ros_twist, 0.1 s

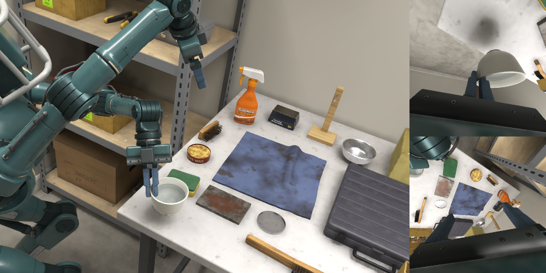R 548 -123 1177, 40 20 -89, 0 98 22, 110. L 418 -284 908, -1 -62 -78, 95 -25 19, 7. Camera 238 -1002 1633, 31 75 -58, 95 -29 14

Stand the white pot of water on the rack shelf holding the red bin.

right_twist: {linear: {x: 0.000, y: 0.000, z: 0.000}, angular: {x: 0.00, y: 0.00, z: 0.00}}
right_gripper: {position: 0.110}
left_twist: {linear: {x: -0.025, y: 0.093, z: 0.019}, angular: {x: 0.00, y: 0.00, z: 0.00}}
left_gripper: {position: 0.000}
